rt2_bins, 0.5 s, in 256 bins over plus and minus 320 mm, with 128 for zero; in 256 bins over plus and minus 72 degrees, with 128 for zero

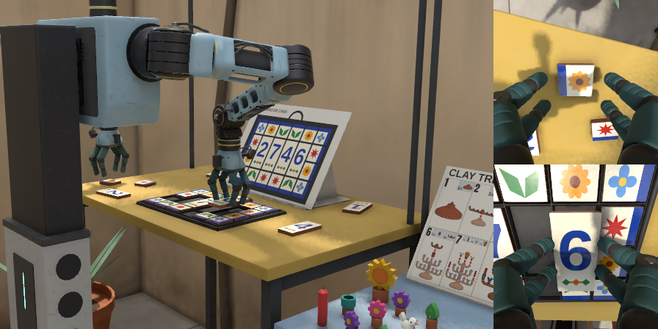R 384 -46 46, 0 0 -100, 2 -100 0, 45, tips 19 -30 131, 19 31 131, -19 31 131, -19 -31 131. L 337 501 47, 0 0 -100, 98 19 0, 61, tips 19 39 131, 19 -39 131, -19 -39 131, -19 39 131. Base. Camera -664 -1268 442, 66 73 -19, 74 -67 1

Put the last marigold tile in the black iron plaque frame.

0 128 128 123 128 128 128 187 128 128 128 128 128 128 128 128 128 128 128 128 128 128 117 128 128 128 115 128 128 128 128 128 128 128 128 128 128 128 128 128 128 128
